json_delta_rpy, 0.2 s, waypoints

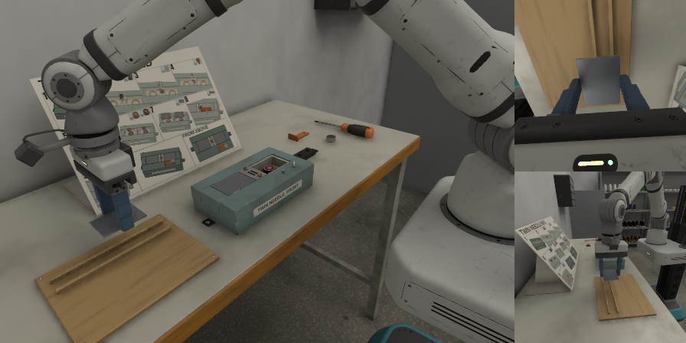R 532 441 891, 1 0 -100, 100 -6 0, 55. Base. Camera 38 640 1229, 58 -65 -49, -76 -65 -4

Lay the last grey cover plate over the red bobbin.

{"arm": {"position": {"x": -9.1, "y": -54.7, "z": 3.7}, "rotation": {"roll": -0.2, "pitch": 0.2, "yaw": 0.0}, "grip": 0.42}}
